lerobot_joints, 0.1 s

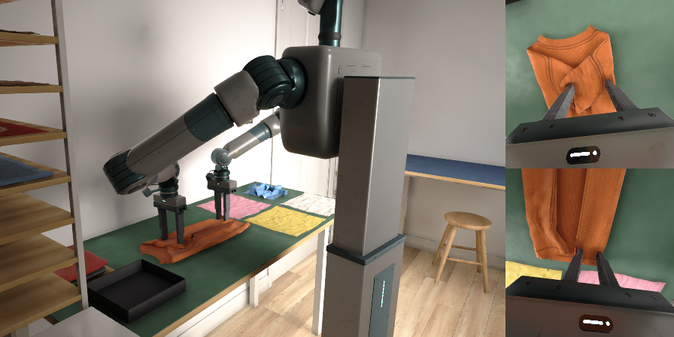R joints 70 15 -110 81 -105 64 -24, 571 -46 797, -4 0 -100, 99 12 -4, 33. L joints 45 41 -73 98 58 -82 -29, 518 239 800, -6 -2 -100, 99 11 -6, 77. Torso joints 856. Base. Camera -621 980 1396, 68 -69 -24, -71 -71 2
{"right_j1.pos": 70.1, "right_j2.pos": 15.2, "right_j3.pos": -109.8, "right_j4.pos": 81.3, "right_j5.pos": -105.1, "right_j6.pos": 64.0, "right_j7.pos": -24.0, "right_grip.pos": 25, "left_j1.pos": 44.8, "left_j2.pos": 41.1, "left_j3.pos": -73.4, "left_j4.pos": 98.4, "left_j5.pos": 58.1, "left_j6.pos": -81.5, "left_j7.pos": -29.0, "left_grip.pos": 60, "t1.pos": 856.0, "forward.pos": 0.0, "left.pos": 0.0, "turn_left.pos": 0.0}

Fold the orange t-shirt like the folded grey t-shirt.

{"right_j1.pos": 70.0, "right_j2.pos": 15.3, "right_j3.pos": -110.1, "right_j4.pos": 81.7, "right_j5.pos": -105.1, "right_j6.pos": 64.3, "right_j7.pos": -23.6, "right_grip.pos": 30, "left_j1.pos": 44.2, "left_j2.pos": 41.6, "left_j3.pos": -73.7, "left_j4.pos": 100.2, "left_j5.pos": 57.7, "left_j6.pos": -82.2, "left_j7.pos": -27.6, "left_grip.pos": 73, "t1.pos": 855.8, "forward.pos": 0.0, "left.pos": 0.0, "turn_left.pos": 0.0}
